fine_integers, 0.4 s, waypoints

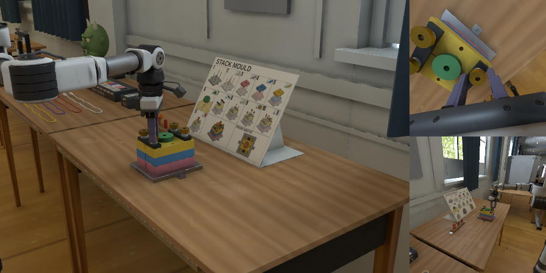R 661 -93 126, 0 2 -100, -30 -95 -2, 37. Base. Camera 482 -1349 564, 24 91 -33, 97 -26 -2
66051,-9255,12593,-30876,4702,109,3706,0,0,0

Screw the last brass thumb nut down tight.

66046,-9255,12574,-31224,527,138,7,10,5,0
